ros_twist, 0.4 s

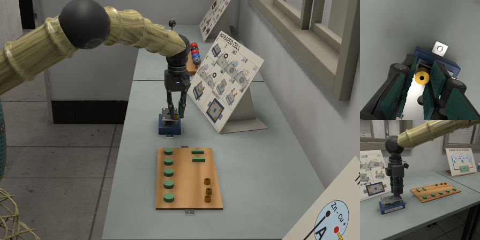R 754 151 84, 0 0 -100, -100 -10 0, 20. Camera 681 -1275 728, 6 90 -43, 100 -5 2

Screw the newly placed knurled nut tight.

twist: {linear: {x: -0.016, y: 0.025, z: 0.000}, angular: {x: 0.00, y: 0.00, z: 0.00}}
gripper: {position: 0.020}
